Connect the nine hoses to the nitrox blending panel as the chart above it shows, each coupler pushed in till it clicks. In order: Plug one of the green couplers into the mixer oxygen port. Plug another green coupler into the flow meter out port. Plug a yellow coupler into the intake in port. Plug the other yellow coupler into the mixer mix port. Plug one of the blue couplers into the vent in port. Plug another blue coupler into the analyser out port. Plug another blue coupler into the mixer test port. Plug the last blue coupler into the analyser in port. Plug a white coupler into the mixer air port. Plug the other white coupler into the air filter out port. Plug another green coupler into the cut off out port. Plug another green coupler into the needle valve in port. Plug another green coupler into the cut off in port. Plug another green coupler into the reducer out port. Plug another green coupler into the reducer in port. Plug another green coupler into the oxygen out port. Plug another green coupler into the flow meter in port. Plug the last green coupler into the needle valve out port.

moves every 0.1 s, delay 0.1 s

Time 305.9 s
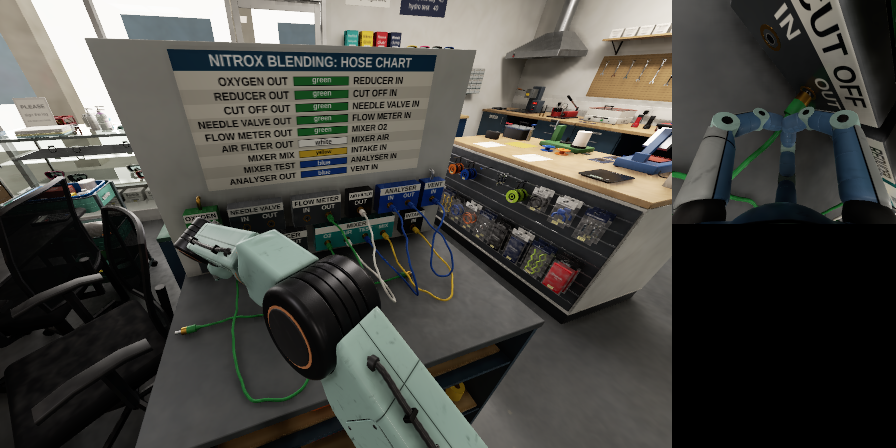C532 R428628391492582556579471554000t500492634i507502628m497508635e496561300 E483532

R497500512
R497500512
R500501500500500500500
R501499499
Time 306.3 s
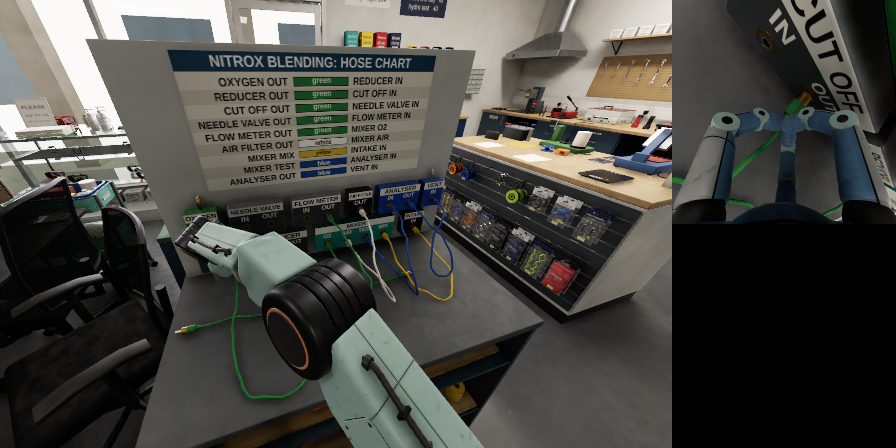C532 R427628392492582556579471554000t500492634i507502628m497508635e496561300 E483532

Ri483493485
Rm525479470
hold
hold
R501499500500500501500i484493486m524482472
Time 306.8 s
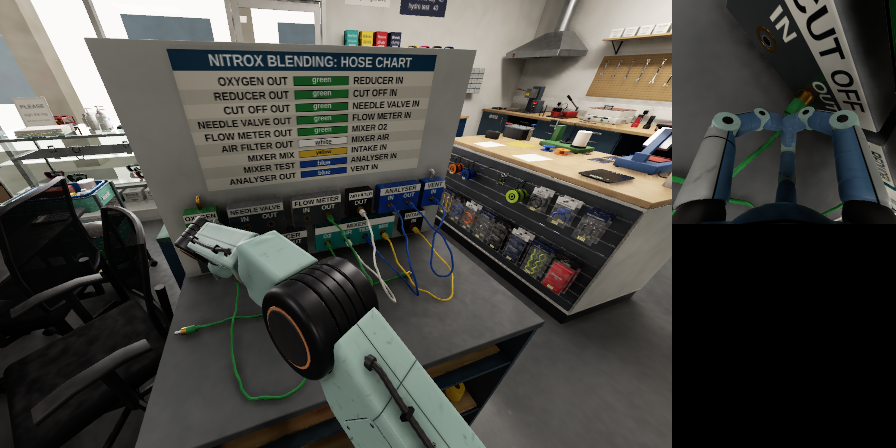C532 R428628391492582556579471554000t500492635i507502629m497508635e496561300 E483532

Rt500511489i491497492m515487481
R501499498t500495496i505505501m496499494
R501499497t500484498i514511504m482507498
R501499494t500482500i514511505m480508499
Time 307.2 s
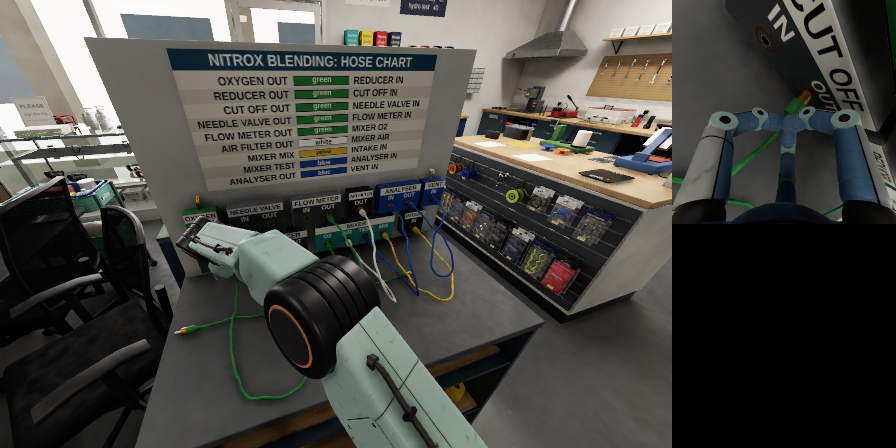C532 R428628391492582556579471554010t500486632i512506629m493509631e497560299 E483532

R502499493t500486500m483505501
R502498494t500495500m493501500
R502496494m498499500
R503493492t500501500
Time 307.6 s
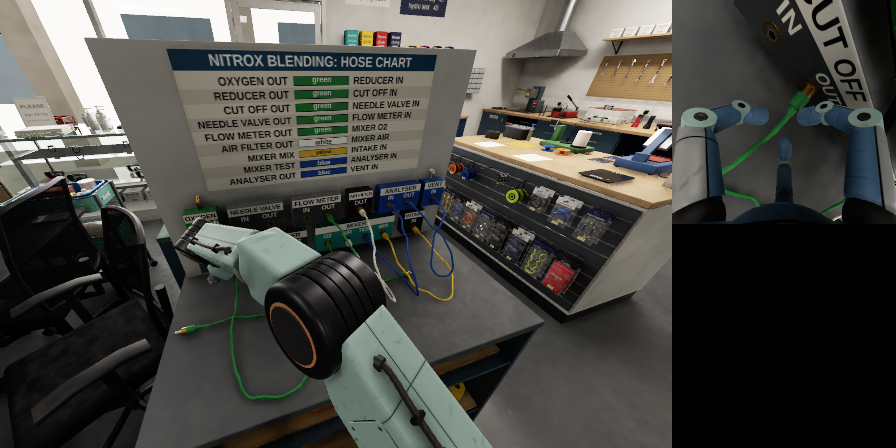C532 R429627388492582556579471554036t500473633i522512633m477513632e498557298 E483532

R503489491
R504484489
R504481487500500500500
R504480485
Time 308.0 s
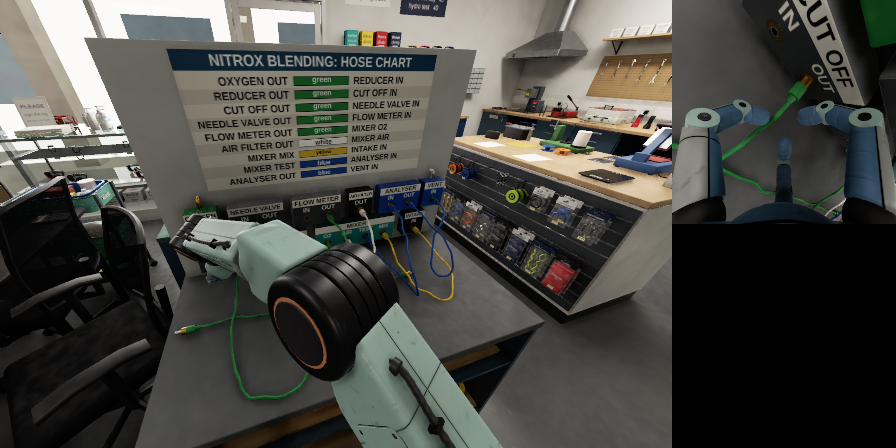C532 R430621384491582556579471554036t500474633i522513633m477513632e501551294 E483532

R504480484
R507477480500501500500
R512474473500503500500
R519473469499507500500
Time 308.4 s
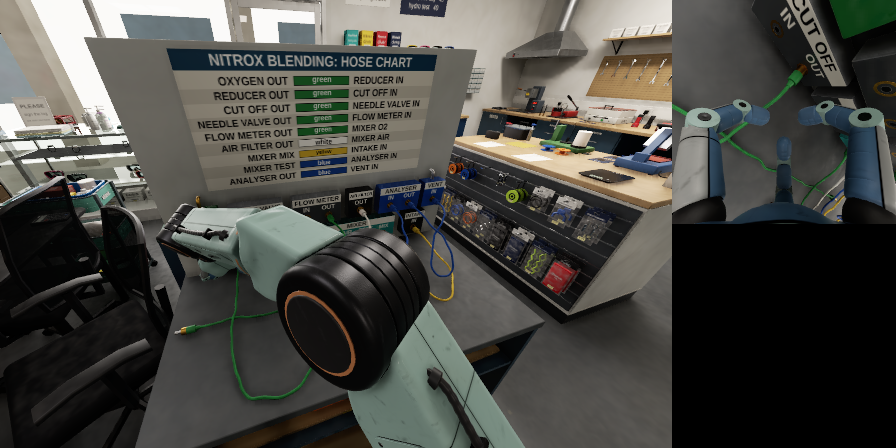C532 R433612376492582557580471553036t500474633i522513633m477513632e505545290 E483532

R526473469499510500500
R533476472499513500500
R539480476498515500500
R543484481498516500500
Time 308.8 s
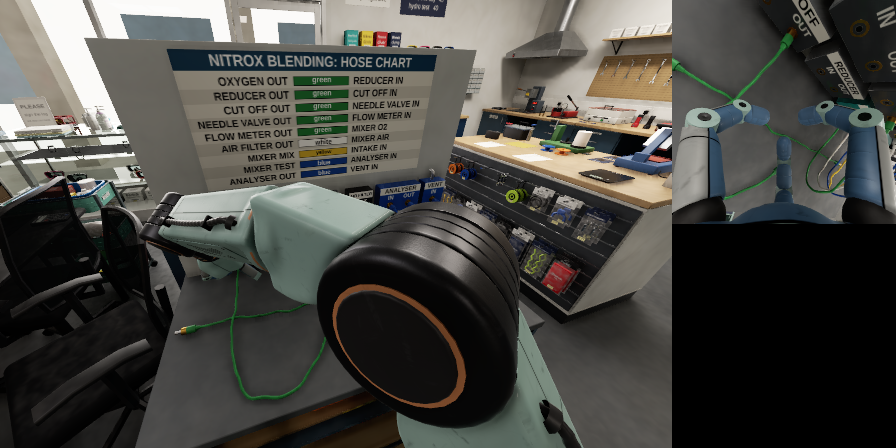C532 R447601362501582557589473538036t500474633i522513633m477513632e517531279 E483532

R546487486498517499500
R548490490498517499500
R549492494498517500500
R551494497499517500500
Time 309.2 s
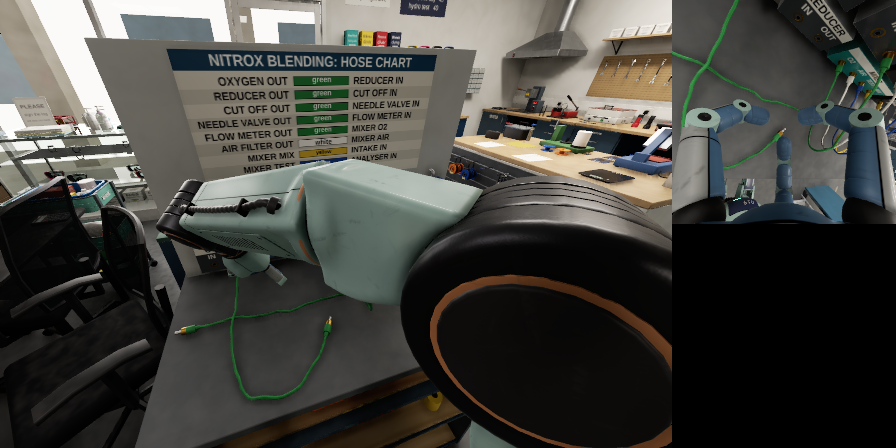C532 R468596357514584553595474516036t500474633i522513633m477513632e528525274 E483532

R551496500499517500500
R551497503498516500500
R549498504498514500500
R543499505499511500500
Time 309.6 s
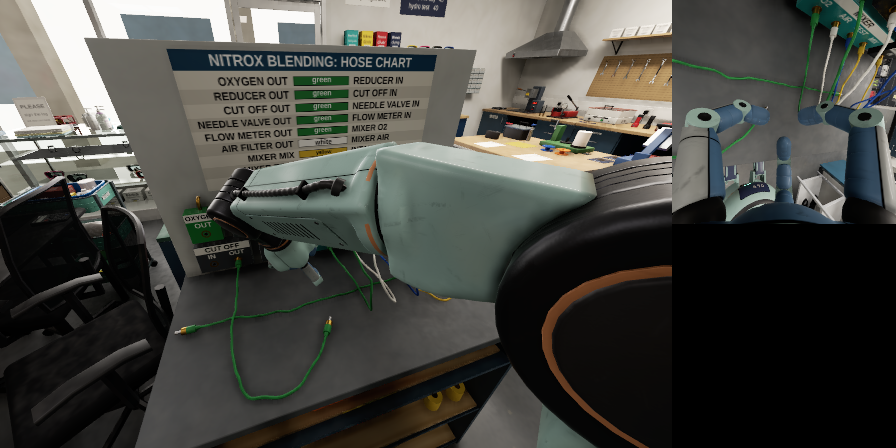C532 R488595358524585548597475497036t500474633i522513633m477513632e534522271 E483532

R535499505500508500500
R525500503500505499500
R517500502500503499500
R509500502
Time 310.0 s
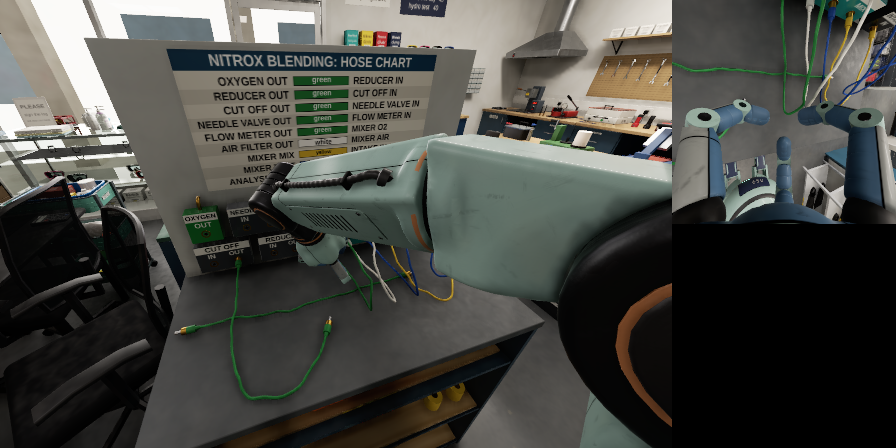C532 R502594359529585545596475487036t500474633i522513633m477513632e539521268 E483532

hold
hold
hold
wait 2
B500503500
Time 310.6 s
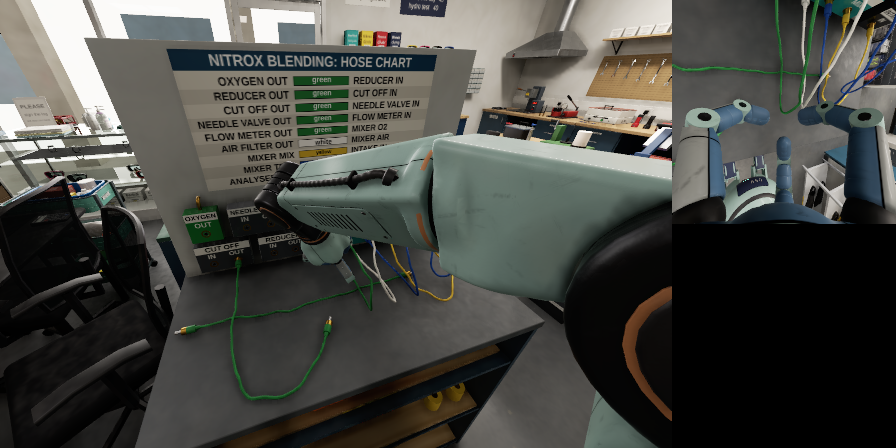C532 R503594360529585544596474486036t500474633i522513633m477513632e540520268 E483532

B500508500
B499514500
B499519500
B500524501
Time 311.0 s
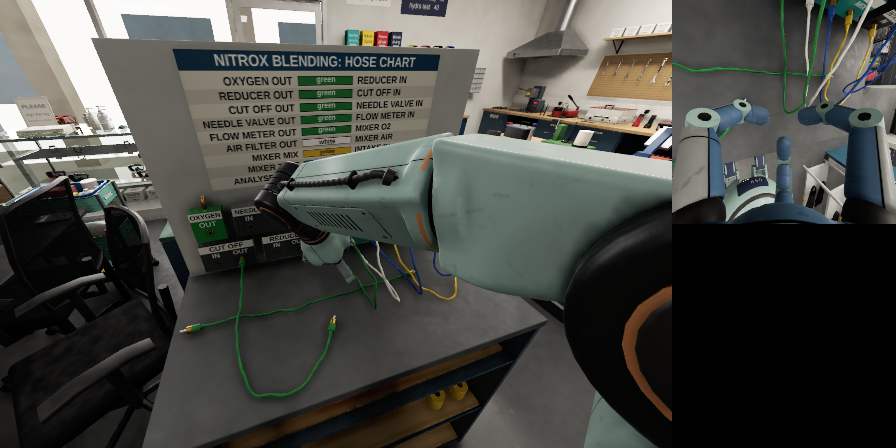C532 R503594360529585544596474486036t500474633i522513633m477513632e541520268 E483532

B500528501
B499531500
B499534500
B499535500
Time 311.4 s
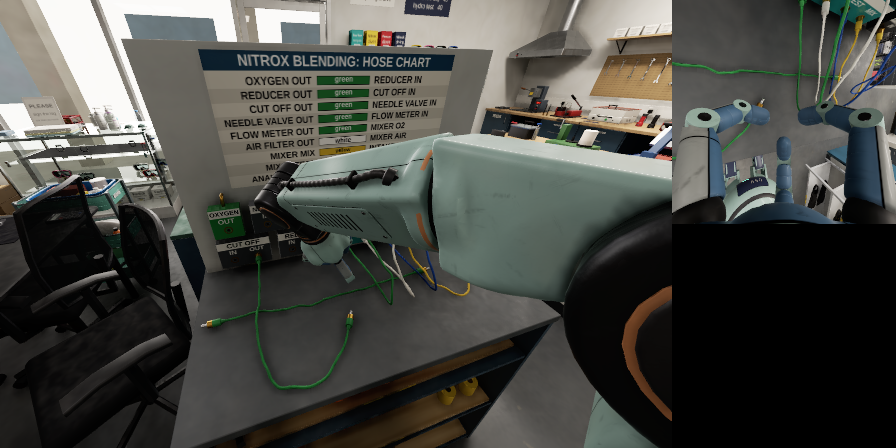C532 R503594360529585544596474486036t500474633i522513633m477513632e541520269 E483532

B500536500
B500536500
B499535500
B499533500
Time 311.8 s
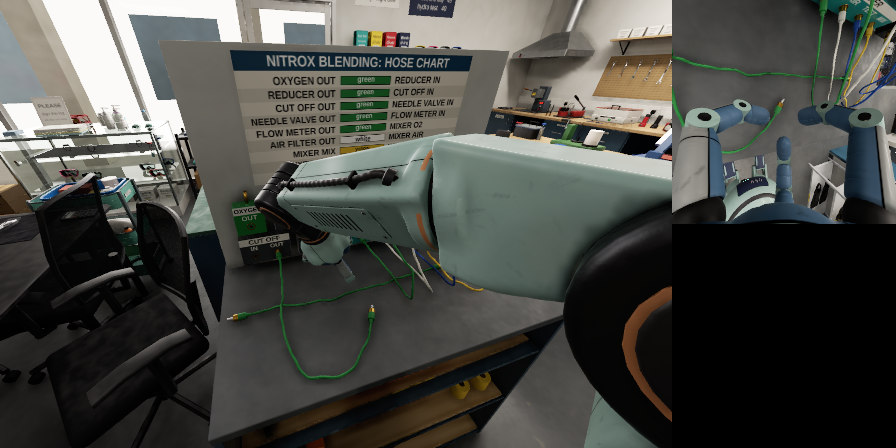C532 R503594360529585544596474486036t500474633i522513633m477513632e540520268 E483532

B499529500
B500525501
B500521501
B500515500
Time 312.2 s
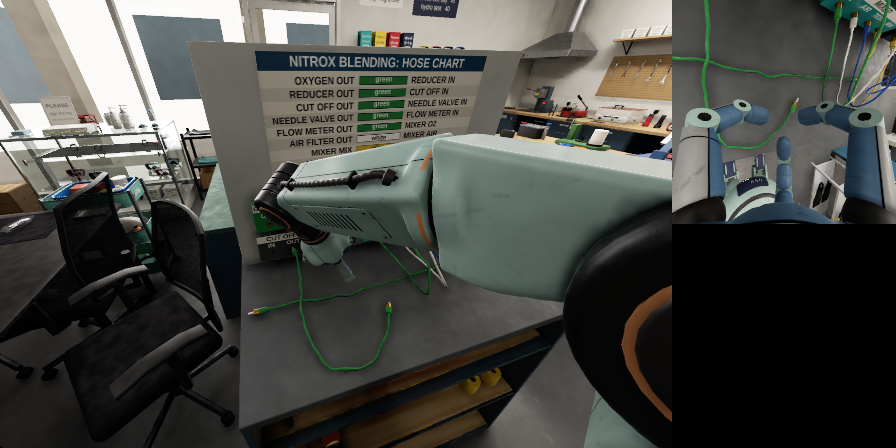C532 R503594360529585544596474486036t500474633i522513633m477513632e540520268 E483532

B500510500
hold
hold
R501500500
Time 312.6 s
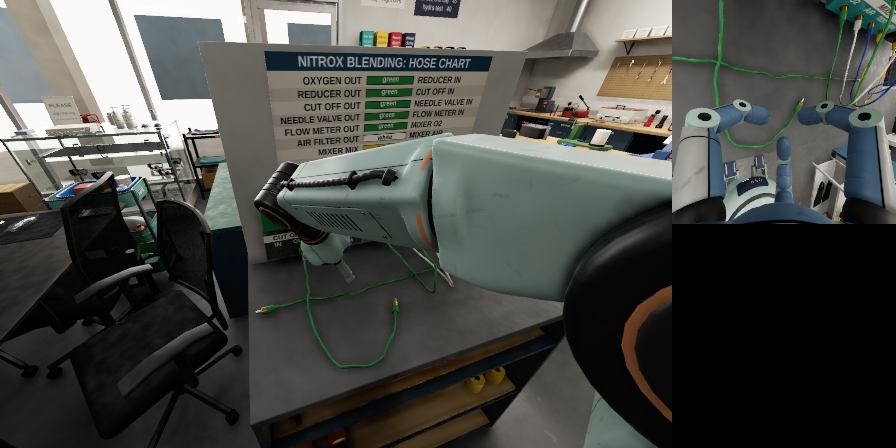C532 R503594360529585544596474486036t500474633i522513633m477513632e540520268 E483532

hold
hold
R499509503
R499519507
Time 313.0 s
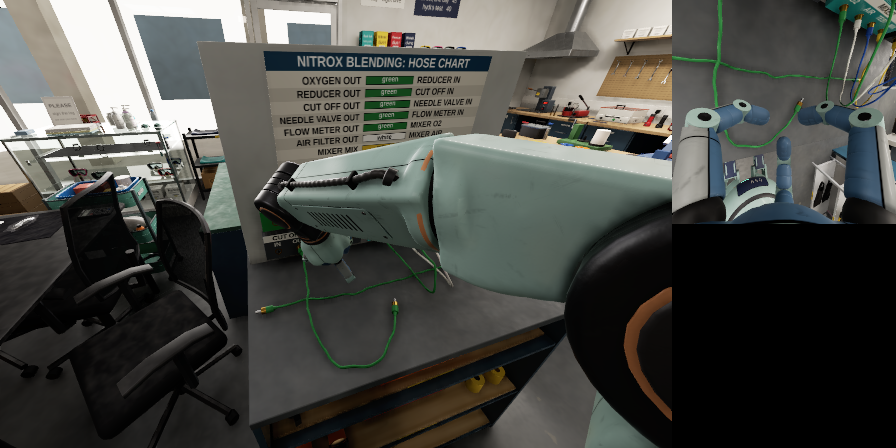C532 R503595360529585544596474486036t500474633i522513633m477513632e540520268 E483532

R499529510
R500537513
R502543516
R503544517500500499500
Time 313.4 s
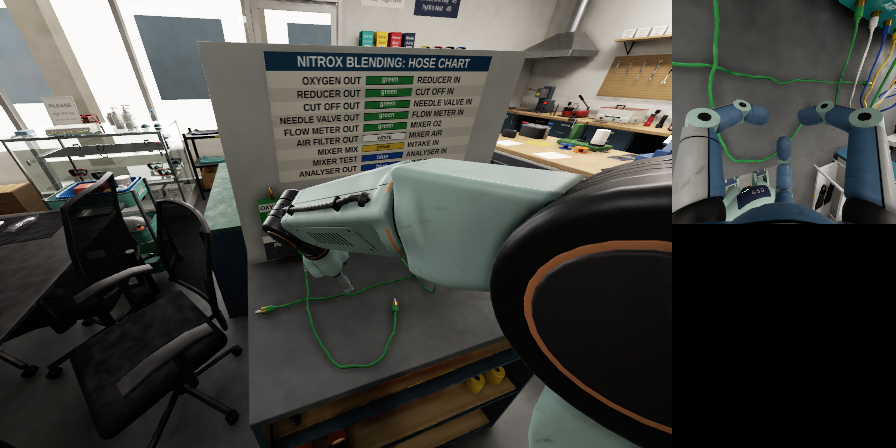C532 R503611365529585544596474486036t500474633i522513633m477513632e535524275 E483532

R504539515
R504532513500500500500
R505522510
R504515507
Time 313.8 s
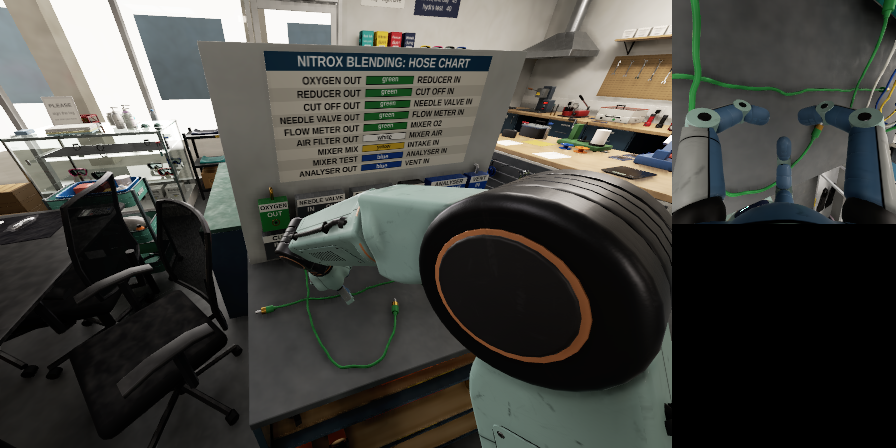C532 R505624371530585543595473486036t500474633i522513633m477513632e531528282 E483532

R502507504
R501502501
hold
hold
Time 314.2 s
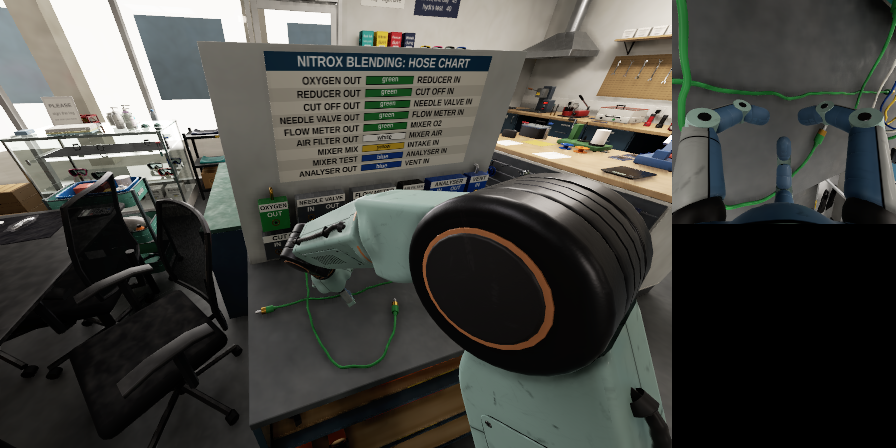C532 R506627372530585544595473486036t500474633i522513633m477513632e530529284 E483532

R498492496
R495482492
R495471489500499500500
R497464487500497500500
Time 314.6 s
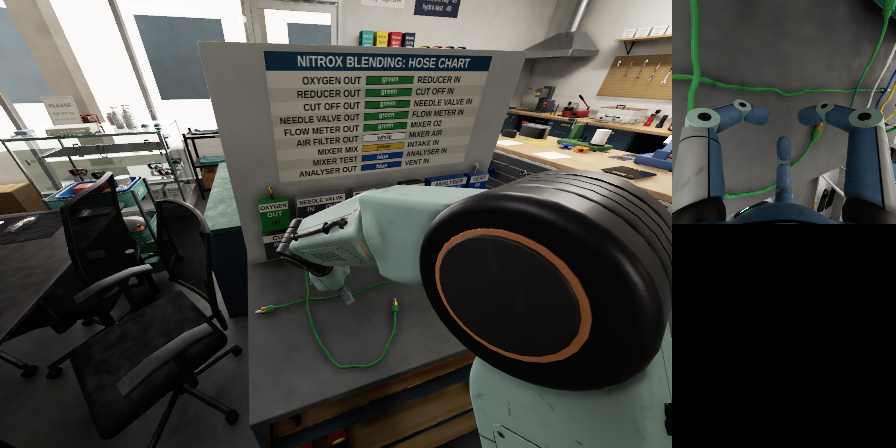C532 R504622370530585544595473486036t500474633i522513633m477513632e531528282 E483532

R503459485499493500500
R511457482499488500500
R521462480500485500500
R529468478500484500500
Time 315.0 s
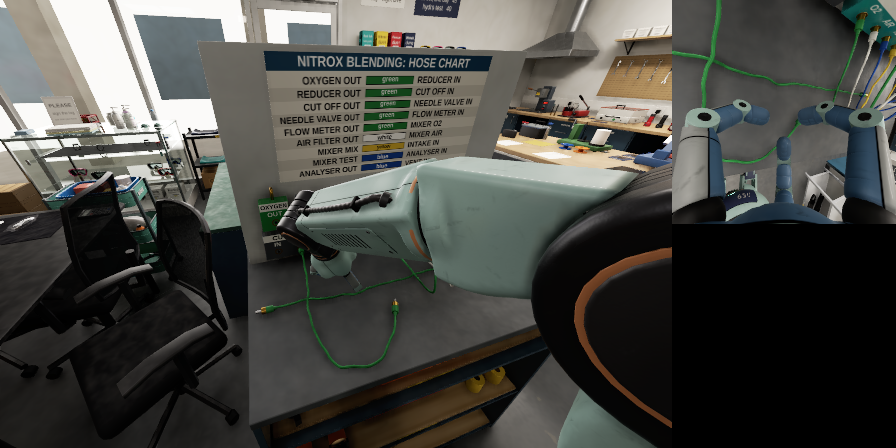C532 R507604363523585548596474499036t500474633i522513633m477513632e539521270 E483532

R536476476499484500500
R538484475499485500500
R534490478499488499500
R529495482499491499500
